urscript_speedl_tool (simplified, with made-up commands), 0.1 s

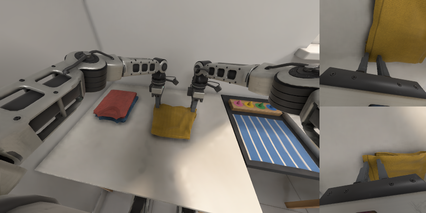R 178 409 403, -3 98 -17, -18 -18 -97, 24. L -10 411 435, -3 98 -17, -17 -18 -97, 24. Base. Camera 439, 0 70 71, 100 0 0

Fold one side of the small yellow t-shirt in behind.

right: speedl(in_tool([-0.002, -0.011, 0.028, 0.00, 0.00, 0.00]), a=5)
right: rq_move(200)
left: speedl(in_tool([0.002, -0.003, 0.027, 0.00, 0.00, 0.00]), a=5)
left: rq_move(200)
set_base([0.000, 0.000, 0.00])
